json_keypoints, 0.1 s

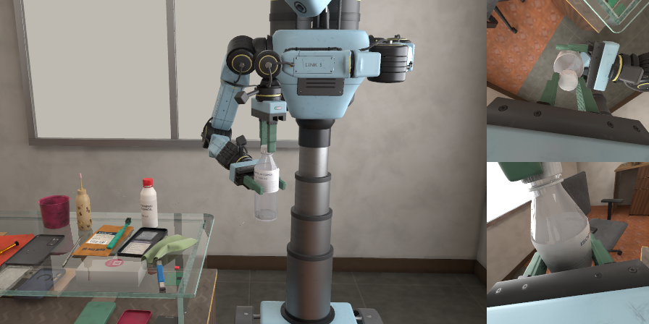R 364 -152 122, 81 55 -19, 56 -83 -1, 61. L 350 -161 228, -1 1 -100, -91 -42 0, 31. Camera 1553 -185 493, -97 -3 -25, -3 100 0
{"right": {"points": [266.9, -218.2, 144.9, 341.6, -118.4, 122.1, 387.1, -185.9, 121.1]}, "left": {"points": [350.6, -162.0, 348.0, 326.8, -171.6, 228.1, 372.7, -150.5, 227.9]}}

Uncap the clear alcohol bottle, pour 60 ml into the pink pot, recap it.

{"right": {"points": [266.5, -218.9, 145.7, 341.5, -120.5, 122.9, 384.8, -182.7, 122.5]}, "left": {"points": [350.7, -162.1, 347.6, 330.5, -169.8, 227.5, 371.4, -151.4, 227.8]}}
